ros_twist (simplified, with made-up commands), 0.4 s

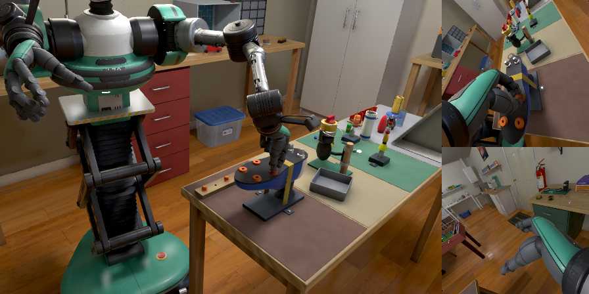R 527 -187 409, 63 56 -54, 70 -72 6, 96, tips 15 -12 123, 21 106 124, 4 106 125, -13 107 122, -28 104 102. L 565 275 172, 0 0 -100, 54 -84 0, 9, tips 15 -34 124, 23 -57 125, 6 -58 125, -10 -40 66, -21 -39 59. Base. Camera 1136 -254 614, -75 47 -46, 51 86 5

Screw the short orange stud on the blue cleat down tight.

right_twist: {linear: {x: 0.000, y: 0.000, z: 0.000}, angular: {x: 0.00, y: 0.00, z: 0.00}}
right_gripper: {position: 0.096}
right_thumb: {thumb_x: 0.000, thumb_y: 0.000, thumb_z: 0.000}
right_index: {index_x: 0.000, index_y: 0.000, index_z: 0.000}
right_middle: {middle_x: 0.000, middle_y: 0.000, middle_z: 0.000}
right_ring: {ring_x: 0.000, ring_y: 0.000, ring_z: 0.000}
right_little: {little_x: 0.000, little_y: 0.000, little_z: 0.000}
left_twist: {linear: {x: -0.003, y: -0.002, z: 0.000}, angular: {x: 0.01, y: 0.00, z: -1.98}}
left_gripper: {position: 0.000}
left_thumb: {thumb_x: 0.004, thumb_y: -0.019, thumb_z: -0.005}
left_index: {index_x: -0.002, index_y: 0.009, index_z: -0.002}
left_middle: {middle_x: 0.000, middle_y: 0.013, middle_z: -0.004}
left_ring: {ring_x: 0.000, ring_y: -0.003, ring_z: -0.004}
left_little: {little_x: -0.001, little_y: 0.000, little_z: -0.005}
cmd_vel: {linear: {x: 0.000, y: 0.000}, angular: {z: 0.000}}
